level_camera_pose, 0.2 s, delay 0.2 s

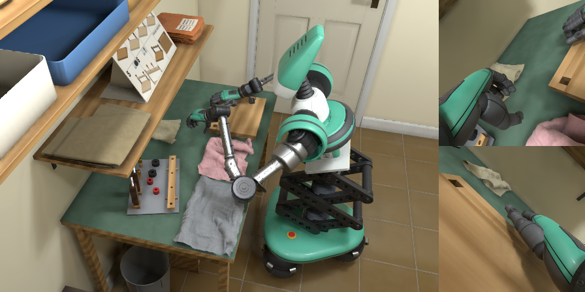R 13 1288 1671, -38 93 0, -93 -38 -3, 0, tips 65 96 80, 23 81 105, 4 84 111, -13 78 105, -32 68 90. L -78 1194 1428, -13 98 11, 70 18 -70, 42, tips 15 -18 124, 21 -75 126, 4 -75 125, -13 -75 122, -27 -78 109. Base. Camera 1286, 0 67 74, 100 0 0
R503822668462593500407462497000t500500500i500500500m500500500r500500500l500500500 L480799607487598511570518430042t500500500i500500500m500500500r500500500l500500500 B500500500

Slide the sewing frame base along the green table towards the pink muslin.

R505823666462592498408462497000i501491495r500500501l501496501 L481798607486598512570518430042t501501500i500501500
